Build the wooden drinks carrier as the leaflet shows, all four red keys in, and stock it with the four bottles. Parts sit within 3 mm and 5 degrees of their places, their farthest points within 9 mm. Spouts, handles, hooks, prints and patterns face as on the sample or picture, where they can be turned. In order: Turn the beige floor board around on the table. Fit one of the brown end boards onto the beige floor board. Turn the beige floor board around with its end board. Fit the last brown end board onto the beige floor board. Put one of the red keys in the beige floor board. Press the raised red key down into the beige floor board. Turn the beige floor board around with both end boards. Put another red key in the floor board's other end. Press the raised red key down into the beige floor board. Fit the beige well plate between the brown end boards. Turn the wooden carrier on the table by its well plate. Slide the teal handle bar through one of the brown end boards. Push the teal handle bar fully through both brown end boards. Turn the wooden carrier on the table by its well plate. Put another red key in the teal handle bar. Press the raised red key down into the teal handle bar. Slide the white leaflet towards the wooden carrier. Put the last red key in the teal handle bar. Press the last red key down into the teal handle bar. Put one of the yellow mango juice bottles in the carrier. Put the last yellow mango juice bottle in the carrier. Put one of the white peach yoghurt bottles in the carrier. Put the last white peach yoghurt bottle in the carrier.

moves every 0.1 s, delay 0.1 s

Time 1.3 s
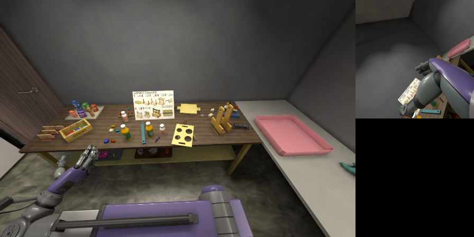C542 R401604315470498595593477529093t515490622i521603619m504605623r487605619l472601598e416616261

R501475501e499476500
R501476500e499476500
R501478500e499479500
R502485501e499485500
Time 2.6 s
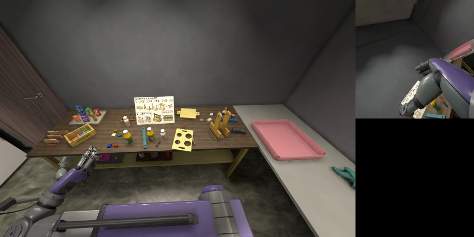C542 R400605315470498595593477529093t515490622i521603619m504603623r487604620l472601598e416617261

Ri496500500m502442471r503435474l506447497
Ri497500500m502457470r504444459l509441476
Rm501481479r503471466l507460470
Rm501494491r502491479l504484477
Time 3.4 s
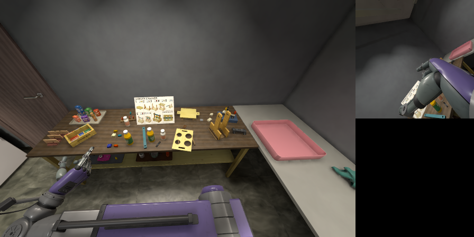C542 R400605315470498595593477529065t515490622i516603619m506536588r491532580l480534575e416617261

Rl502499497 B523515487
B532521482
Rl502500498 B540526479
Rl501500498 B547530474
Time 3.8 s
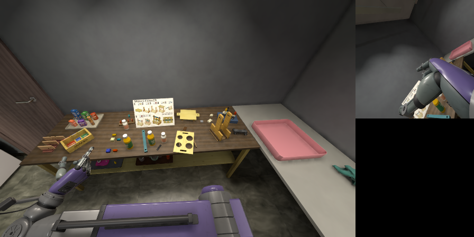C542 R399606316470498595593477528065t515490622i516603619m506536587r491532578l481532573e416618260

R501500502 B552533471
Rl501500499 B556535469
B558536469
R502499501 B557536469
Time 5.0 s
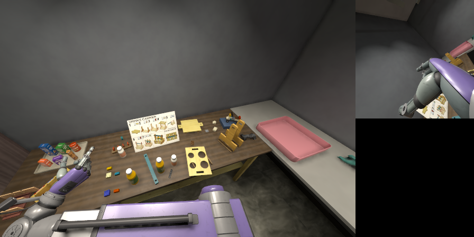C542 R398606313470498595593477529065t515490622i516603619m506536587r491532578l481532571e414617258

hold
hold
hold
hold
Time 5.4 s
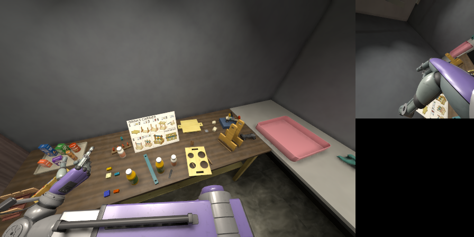C542 R397606313470498595593477529065t515490622i516603619m506536587r491532578l481532571e413617259

hold
R502498514501499499500t500501500
R502496528501498498500t500504500i500496501
R504494545502497497500t500508500i500493502
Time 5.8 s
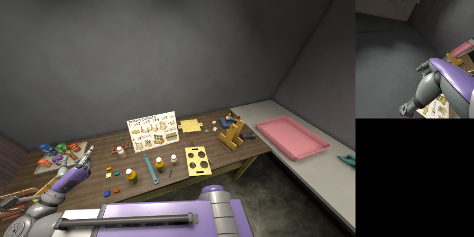C542 R398605316469497595592476529064t515491622i516603619m506536587r491532578l481532571e413617260

R505493553503497497500t500510500i500491503
R507492559503496496500t500511500
R509492560503496496500t500505500i499494502
R512492560503496495500t500504500i499497501
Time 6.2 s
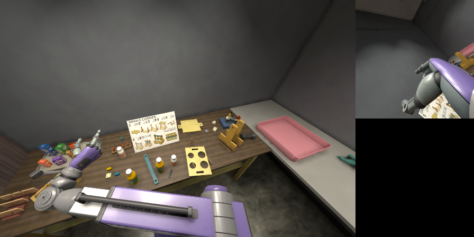C542 R399603336465495593590471532048t515502622i516594621m506536587r491532578l481532571e417617276

R514493560503496494500t500501500i500499500
R516493560503496494500t500510500i500490501m500500498r500499498l501500499
R518494559503496494500t500499500i500499500m500501500r500500499l501500500
R520495558502495493500t500501500i500499500
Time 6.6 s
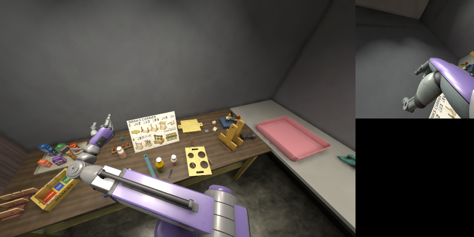C542 R404600360460494591586463536039t515508622i515587622m506536586r491531578l481532570e425617295

R522495557502495492500t500498500m500500501
R525496557501496492500
R527497556501496491500
R529498555501495491500
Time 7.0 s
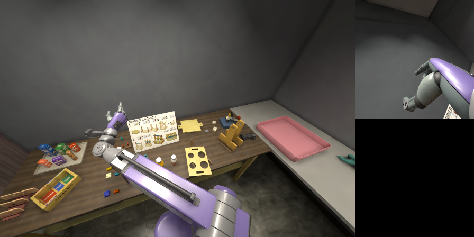C542 R411599382454497589579453540041t515506622i515589622m506536587r491531578l481532571e435617313

R532499553500495491500
R535501552499496490500
R537503550499496489500
R539505549498495489500
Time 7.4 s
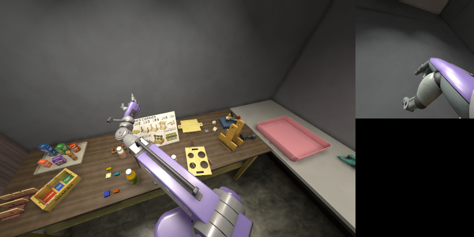C542 R428600402448503586569443544041t515506622i515589622m506536587r491532578l481532571e454618330

R541507547497495489500
R543509544496495488500
R545511541496495487500
R547513537495494487500
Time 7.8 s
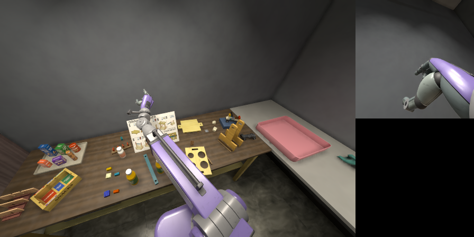C542 R443604420444515581557435551041t515506622i515589622m506536587r491532578l481532571e471618345

R549516535494494487500
R550519530492494487500
R551522527491494486500
R551524522490493486500
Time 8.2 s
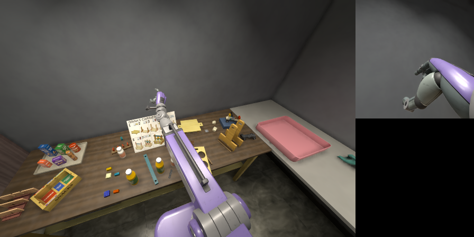C542 R461612433441532574540432561041t515506622i515589622m506536587r491532578l481532571e490618356

R552526518489493486500
R552529516488493486500
R553531515487494487500
R552530514487494488500
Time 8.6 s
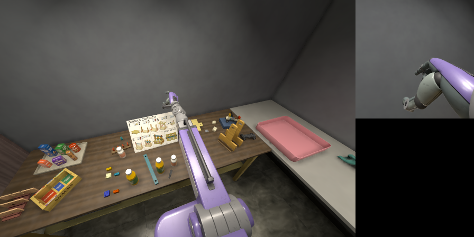C542 R480623440442553562520436574041t515506622i515589622m506536587r491532578l481532571e510617364

R553529513486495489500
R552528512486495489500
R552526512486495489500
R553525511485495490500
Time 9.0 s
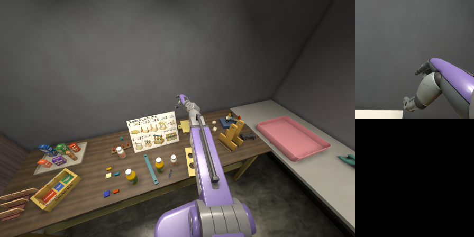C542 R500635445448572546505449586041t515506622i515589622m506536587r491532578l481532571e527617373

R553524511485496491500
R554523510484496491500
R554522510484496492500
R554520511484495492500
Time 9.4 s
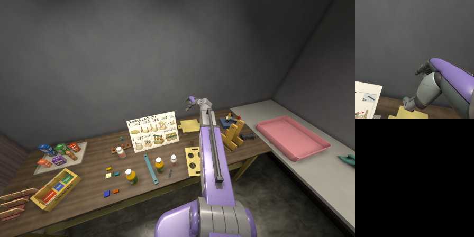C542 R521645449455585527495467594041t515506622i515589622m506536587r491532578l481532571e544615383

R551518510485495493500
R542513509487496494500
R530509506490498495500
R516504503
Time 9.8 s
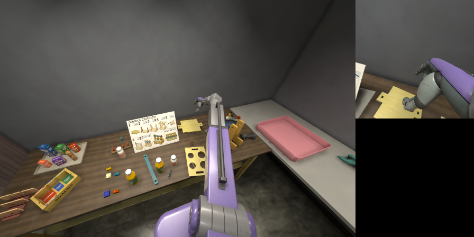C542 R540653452461592507487487598041t515506622i515589622m506536587r491532578l481532571e560613396

hold
hold
hold
hold
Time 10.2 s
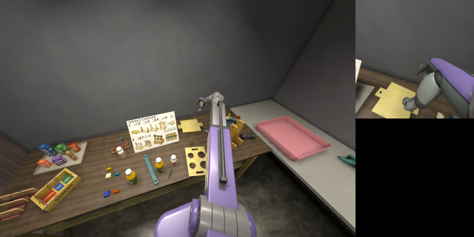C542 R543653452463593504486490599041t515506622i515589622m506536587r491532578l481532571e564613399

hold
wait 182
R502500499499499500500
R509505502499499501500
R517513506498499502500
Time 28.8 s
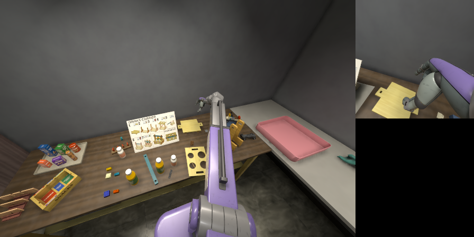C542 R543654452463593504486490599041t515506622i515589622m506536587r491532578l481532571e564613399

R526524511498500503500
R531533514497500503500
R531539514497499503500
R529543514497499503500
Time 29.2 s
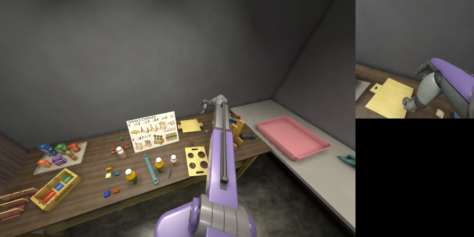C542 R553664457459591500486493599041t515506622i515589622m506536587r491532578l481532571e573620404

R525546513497499503500
R523547513497500502500
R519549512497500502500
R517549511498500502500
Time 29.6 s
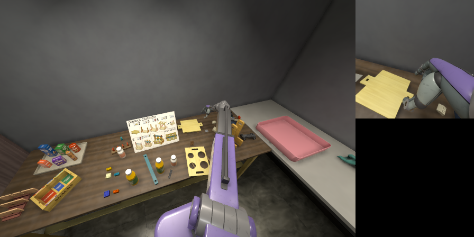C542 R562682462455589496484497599041t515506622i515589622m506536587r491532578l481532571e583635413

R514548510498500502500
R511545508498500502500
R507537506
R505526504499500501500
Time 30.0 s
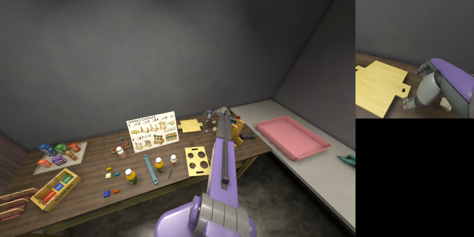C542 R567701466452588493484499599041t515506622i515589622m506536587r491532578l481532571e590652419

R503513502
R501504500
hold
hold
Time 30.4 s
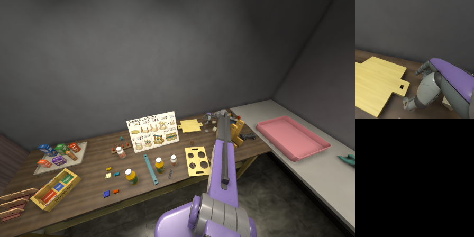C542 R569707467452587492484500599041t515506622i515589622m506536587r491532578l481532571e592659421

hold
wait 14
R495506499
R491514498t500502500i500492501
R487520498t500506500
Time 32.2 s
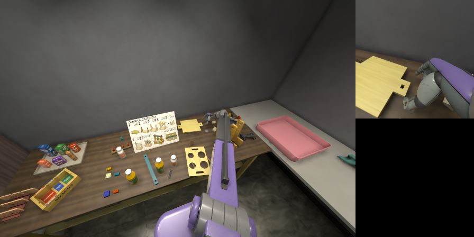C542 R567708467452587492484500599041t515506622i515589622m506536587r491532578l481532571e591660421

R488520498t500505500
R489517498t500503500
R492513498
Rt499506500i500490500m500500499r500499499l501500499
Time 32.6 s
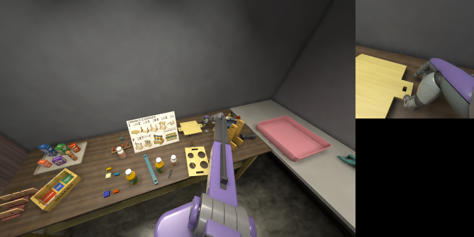C542 R563716466452587492484500599032t516512622i515581623m506536587r491532578l481532571e587666420

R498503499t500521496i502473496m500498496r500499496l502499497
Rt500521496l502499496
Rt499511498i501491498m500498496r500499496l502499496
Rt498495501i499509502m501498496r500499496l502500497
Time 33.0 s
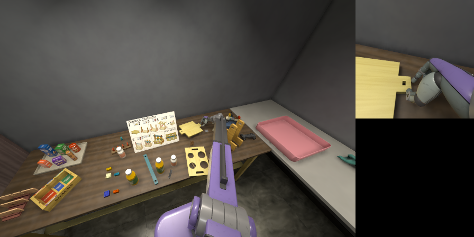C542 R562717466452587492484500599003t518528619i517557620m506534583r491531575l482531567e586668420

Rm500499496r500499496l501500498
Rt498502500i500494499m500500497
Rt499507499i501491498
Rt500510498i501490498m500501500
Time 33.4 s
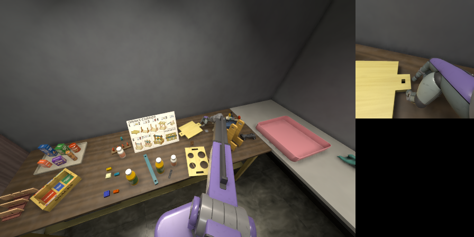C542 R562717466452587492484500599008t516524621i516561622m506533579r491530572l482531564e586668420

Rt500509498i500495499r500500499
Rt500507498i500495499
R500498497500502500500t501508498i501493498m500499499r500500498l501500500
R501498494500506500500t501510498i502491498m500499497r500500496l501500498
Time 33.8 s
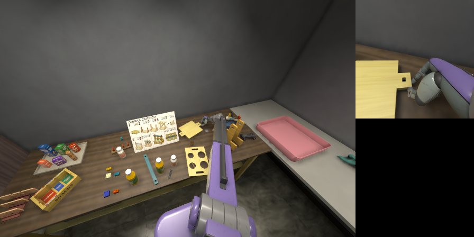C542 R562717466452587492484500599000t516531620i517556621m506534579r492530572l482531564e586668420

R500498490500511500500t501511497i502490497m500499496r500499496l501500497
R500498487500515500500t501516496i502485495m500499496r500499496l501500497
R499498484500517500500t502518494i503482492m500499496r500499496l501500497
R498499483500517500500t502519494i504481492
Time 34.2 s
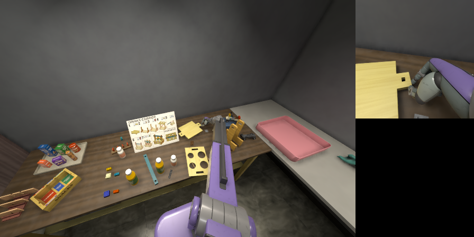C542 R563717463451587500500500600000t516536620i517553620m506533575r492529568l483530561e583668414

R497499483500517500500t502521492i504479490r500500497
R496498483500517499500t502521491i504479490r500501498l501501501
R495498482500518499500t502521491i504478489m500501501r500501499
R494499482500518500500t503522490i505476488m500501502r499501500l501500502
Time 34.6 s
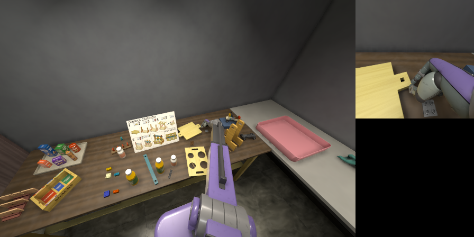C542 R561717457453587511524500597000t515539620i517552620m506532573r492529566l483531559e576667402

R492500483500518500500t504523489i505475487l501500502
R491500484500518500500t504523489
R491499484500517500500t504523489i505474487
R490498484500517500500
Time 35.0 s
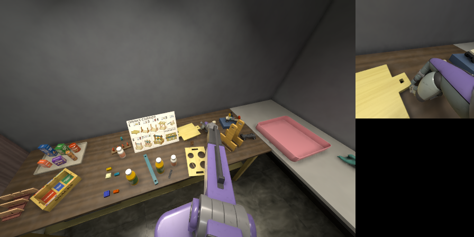C542 R559717451457587522547500588000t514540620i517552620m506533575r492530567l483531560e566667392

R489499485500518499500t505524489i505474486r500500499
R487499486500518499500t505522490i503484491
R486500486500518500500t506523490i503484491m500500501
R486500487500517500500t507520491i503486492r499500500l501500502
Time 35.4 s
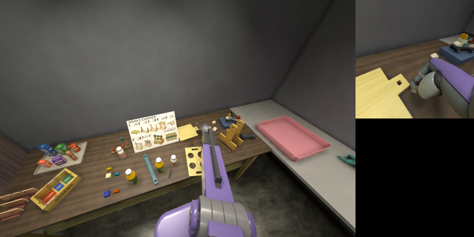C542 R555717446464588532566500575000t511543619i519545617m506534575r492529567l483531560e555666384

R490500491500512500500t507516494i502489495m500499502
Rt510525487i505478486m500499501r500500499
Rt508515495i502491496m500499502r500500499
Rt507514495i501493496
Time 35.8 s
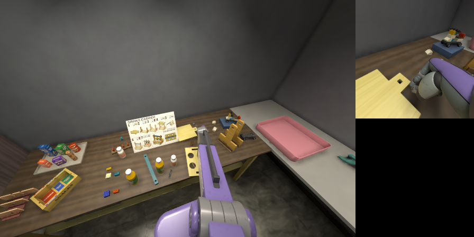C542 R552717443468587537576500565000t509543620i519544617m506534575r492529568l483531561e546666380

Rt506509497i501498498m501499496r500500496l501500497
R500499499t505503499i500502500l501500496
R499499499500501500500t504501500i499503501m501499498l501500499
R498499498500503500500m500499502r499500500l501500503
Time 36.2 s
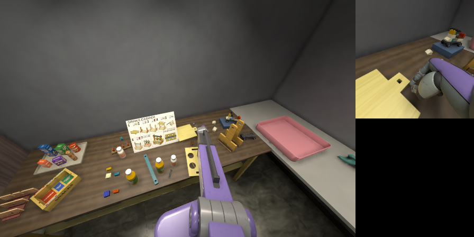C542 R552717443468588537576500565000t510543620i519548618m507534572r492529566l483531558e546666381

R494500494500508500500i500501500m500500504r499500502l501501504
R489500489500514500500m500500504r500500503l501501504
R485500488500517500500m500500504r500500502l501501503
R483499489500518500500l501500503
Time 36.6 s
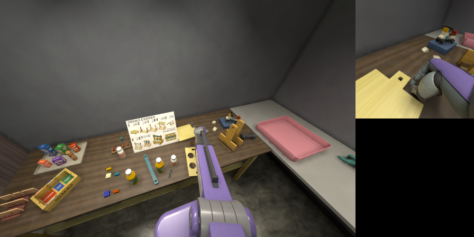C542 R549717440473588540584500555000t511542621i519549618m507534574r492529569l483531561e541666379

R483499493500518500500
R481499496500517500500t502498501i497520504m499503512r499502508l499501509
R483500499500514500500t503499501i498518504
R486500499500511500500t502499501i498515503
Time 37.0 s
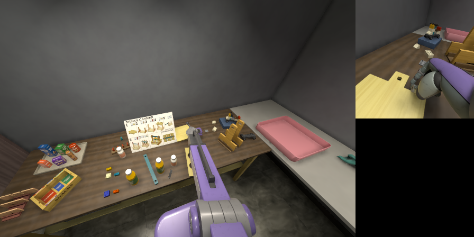C542 R543717438483587546594500534000t513543621i518559621m506535578r492530575l482531566e529666379

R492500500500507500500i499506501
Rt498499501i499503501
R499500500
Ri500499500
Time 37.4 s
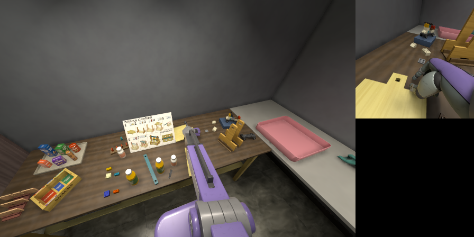C542 R540717438488587547597500526000t515542622i516570623m506536583r491532578l482532570e523666381

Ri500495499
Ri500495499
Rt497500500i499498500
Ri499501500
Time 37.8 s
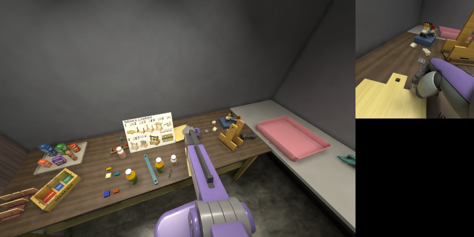C542 R540717438487587547596500526000t515542622i516565622m506537585r491532578l482532570e523666381

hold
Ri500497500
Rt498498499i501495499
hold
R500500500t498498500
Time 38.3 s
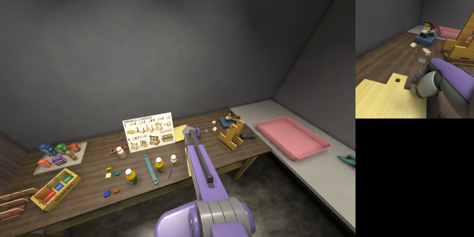C542 R540717438487587547596500526000t515542622i516564622m506537586r491532578l482532570e523666381

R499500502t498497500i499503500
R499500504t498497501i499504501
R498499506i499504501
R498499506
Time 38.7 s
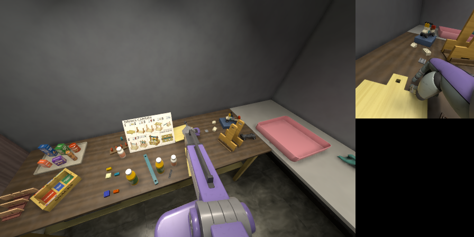C542 R540717439487587547596500526000t514540621i516564622m506537586r491532578l482532570e523666382

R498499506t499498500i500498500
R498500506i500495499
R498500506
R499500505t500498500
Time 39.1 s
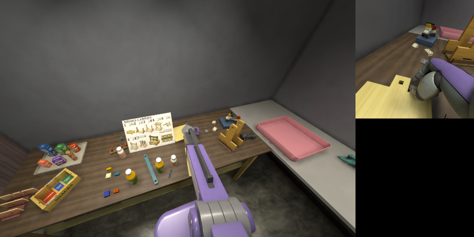C542 R539717441487587547596500526000t513538622i516564622m506537586r491532578l482532570e522666384

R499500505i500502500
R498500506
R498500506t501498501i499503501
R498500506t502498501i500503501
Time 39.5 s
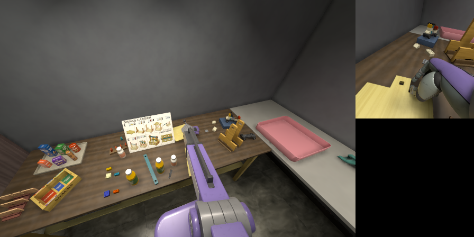C542 R538717444487588547596500526000t512538621i516563622m506537586r491532578l482532570e521666386

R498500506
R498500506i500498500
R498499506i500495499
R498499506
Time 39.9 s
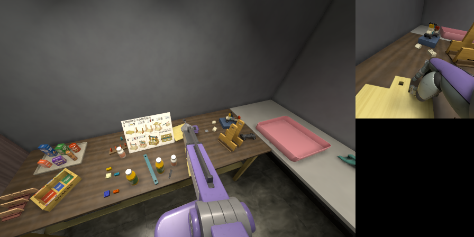C542 R537717446487588547596500526000t513538621i516565623m506537586r491532578l482532570e520666389

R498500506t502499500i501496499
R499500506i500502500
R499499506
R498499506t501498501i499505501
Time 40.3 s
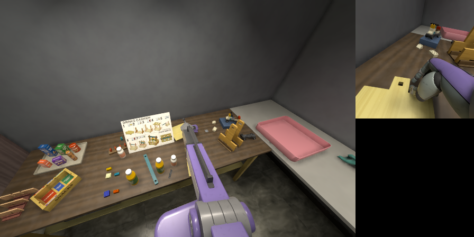C542 R537717448487588547596500526000t514538621i516560622m506537587r491532578l482532570e520667391

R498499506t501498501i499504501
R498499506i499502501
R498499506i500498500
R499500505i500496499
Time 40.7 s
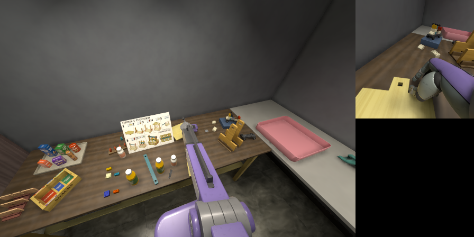C542 R536717451487588547596500526000t514537622i515566623m506537587r491532578l482532570e519667393

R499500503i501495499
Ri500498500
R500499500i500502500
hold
